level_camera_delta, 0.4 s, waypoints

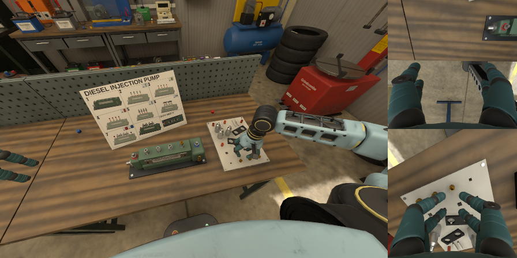R 226 523 281, 0 100 0, -98 0 18, 23, tips 18 -19 131, 19 20 131, -19 19 131, -19 -20 131. L -445 288 95, 0 100 0, 98 0 22, 112, tips 19 66 131, 19 -66 131, -19 -66 131, -19 66 131. Base. Head -13 52. Camera 594, 0 78 62, 100 0 0

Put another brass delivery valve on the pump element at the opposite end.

R499535500500500500501t500500500i500501500m500500500r500500500 L500500500500500500500 B500500500
